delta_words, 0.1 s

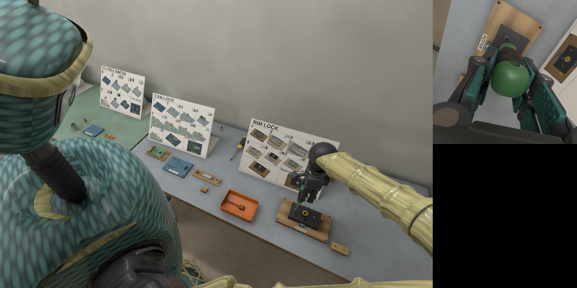R 333 771 476, 3 100 0, 30 -1 95, 30. Base. Camera 976, -2 71 71, 100 3 0

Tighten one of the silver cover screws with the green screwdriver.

R left 3 down 2 near 6 cw 26 close 8 B500500500
